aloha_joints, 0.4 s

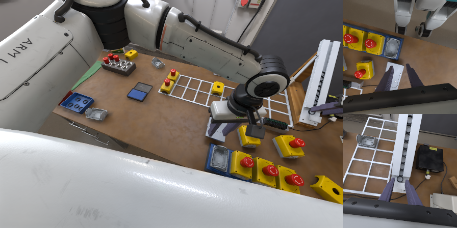R joints 61 64 -60 56 79 -60 -2, 589 -609 98, 44 -7 -89, -16 -99 0, 37. L joints 103 -9 -105 88 104 -74 -72, 347 -119 142, 0 0 -100, -25 97 0, 44. Torso joints 370. Base. Head 13 57. Camera 138 15 545, 53 12 -84, 22 -98 0
[1.806, -0.161, -1.830, 1.540, 1.818, -1.284, -1.255, 0.34, 1.073, 1.126, -1.049, 0.983, 1.375, -1.048, -0.039, 0.29, 0.370, 0.000, 0.000, 0.000, 0.218, 1.000]

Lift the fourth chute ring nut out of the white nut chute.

[1.806, -0.160, -1.830, 1.541, 1.819, -1.284, -1.255, 0.34, 1.062, 1.036, -1.044, 0.840, 1.373, -1.000, -0.109, 0.29, 0.370, 0.000, 0.000, 0.000, 0.218, 0.999]
